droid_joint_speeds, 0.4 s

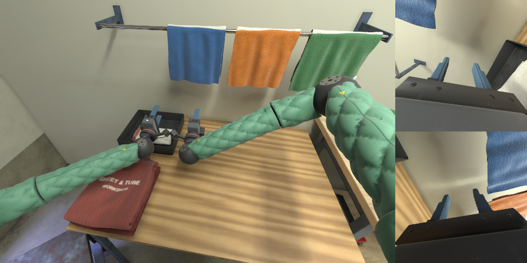R joints 87 19 -123 106 -16 -103 31, 827 5 1026, 98 -14 14, -14 2 99, 54. L joints 41 48 -64 111 -46 -48 8, 854 195 1026, 98 -14 14, 14 -2 -99, 55. Torso joints 765. Base. Head 0 41. Camera 149 4 1532, 75 0 -66, 0 -100 0

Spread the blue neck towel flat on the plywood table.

[-0.17, 0.15, 0.10, -0.10, -0.68, -0.07, -0.15, 0.50, -0.07, -0.21, 0.06, -0.19, -0.80, -0.07, 0.43, 0.50, -0.001, 0.000, 0.000, 0.000, 0.00, 0.00]
